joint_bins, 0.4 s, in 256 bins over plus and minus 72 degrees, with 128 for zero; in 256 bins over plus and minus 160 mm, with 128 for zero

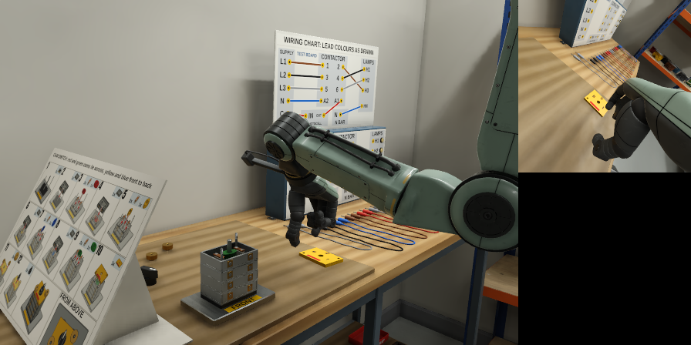R joints -29 1 107 -38 -102 80, 498 93 94, 4 2 -100, 50 -87 0, 39, tips 20 16 140, 20 96 141, 8 53 90, -13 48 80. Torso joints 796. Base. Camera -262 517 399, 91 -37 -19, -38 -93 2

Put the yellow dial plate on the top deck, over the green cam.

145 140 106 128 130 134 86 128 128 128 128 128 128 128 128 128 128 128 128 128 128 128 128
